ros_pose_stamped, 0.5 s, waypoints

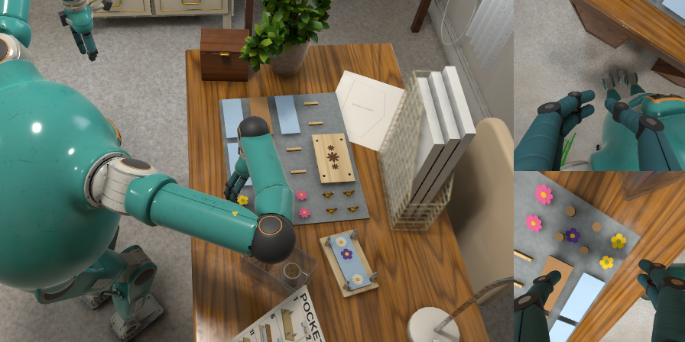R 369 -315 93, 0 -1 -100, -99 10 0, 112, tips 0 -65 146, 12 64 147, -12 64 147. L 253 149 321, 0 1 -100, -26 -97 0, 14, tips 0 16 146, 12 -14 147, -12 -14 147. Base. Camera -173 -789 1271, 42 35 -84, 70 -71 5
right_pose: {position: {x: 0.3691, y: -0.3149, z: 0.0926}, orientation: {x: 0.671, y: -0.742, z: 0.003, w: 0.001}}
right_gripper: {position: 0.1118}
right_thumb: {thumb_x: 0.0000, thumb_y: -0.0649, thumb_z: 0.1459}
right_index: {index_x: 0.0115, index_y: 0.0640, index_z: 0.1473}
right_middle: {middle_x: -0.0115, middle_y: 0.0640, middle_z: 0.1474}
left_pose: {position: {x: 0.2529, y: 0.1487, z: 0.3207}, orientation: {x: -0.992, y: 0.130, z: 0.002, w: 0.002}}
left_gripper: {position: 0.0135}
left_thumb: {thumb_x: 0.0000, thumb_y: 0.0162, thumb_z: 0.1456}
left_index: {index_x: 0.0115, index_y: -0.0144, index_z: 0.1466}
left_middle: {middle_x: -0.0115, middle_y: -0.0144, middle_z: 0.1466}
base: {forward: 0.0000, left: 0.0000, turn_left: 0.000}

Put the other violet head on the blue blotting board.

right_pose: {position: {x: 0.4105, y: -0.3638, z: 0.0657}, orientation: {x: 0.868, y: -0.496, z: 0.001, w: 0.003}}
right_gripper: {position: 0.0798}
right_thumb: {thumb_x: 0.0000, thumb_y: -0.0521, thumb_z: 0.1454}
right_index: {index_x: 0.0115, index_y: 0.0423, index_z: 0.1447}
right_middle: {middle_x: -0.0115, middle_y: 0.0435, middle_z: 0.1453}
left_pose: {position: {x: 0.2531, y: 0.1484, z: 0.3208}, orientation: {x: -0.992, y: 0.130, z: 0.002, w: 0.002}}
left_gripper: {position: 0.0142}
left_thumb: {thumb_x: 0.0000, thumb_y: 0.0171, thumb_z: 0.1458}
left_index: {index_x: 0.0115, index_y: -0.0155, index_z: 0.1465}
left_middle: {middle_x: -0.0115, middle_y: -0.0155, middle_z: 0.1465}
base: {forward: 0.0002, left: 0.0002, turn_left: 0.000}
